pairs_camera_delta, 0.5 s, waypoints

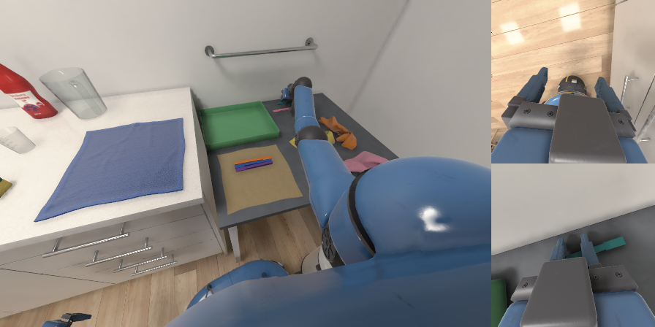R 229 -374 937, -10 -16 98, 99 -10 8, 31. L -561 570 532, 0 64 77, 12 -76 64, 94. Base. Head -25 50. Camera 1278, 0 -64 -77

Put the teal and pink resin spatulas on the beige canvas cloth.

R: position x=-13 y=+20 z=-17 rotation rx=-4.0 ry=-1.4 rz=-3.2 | L: position x=+0 y=+0 z=+0 rotation rx=+0.0 ry=+0.1 rz=+0.7 | base forward=+0 left=+0 turn_left=+0.0 | head pan=+0.2 tilt=+0.1
